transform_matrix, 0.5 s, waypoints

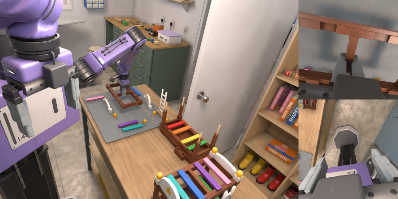R 347 -89 544, 0 0 -100, 0 -100 0, 94. L -20 668 86, 0 0 -100, 87 -50 0, 13. Base. Camera 644 -273 793, -37 76 -54, 87 49 10
right matrix: 1.000 -0.001 0.001 0.347 -0.001 -1.000 -0.001 -0.089 0.001 0.001 -1.000 0.544; gripper: 0.094
left matrix: 0.499 0.866 -0.001 -0.020 0.866 -0.499 0.004 0.668 0.003 -0.003 -1.000 0.086; gripper: 0.013
base: 0.000 0.000 0.000

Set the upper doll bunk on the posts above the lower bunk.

right matrix: 1.000 -0.001 0.001 0.348 -0.001 -1.000 0.000 -0.090 0.001 0.000 -1.000 0.544
left matrix: 0.500 0.866 0.000 0.081 0.866 -0.500 0.002 0.647 0.001 -0.001 -1.000 0.208; gripper: 0.007
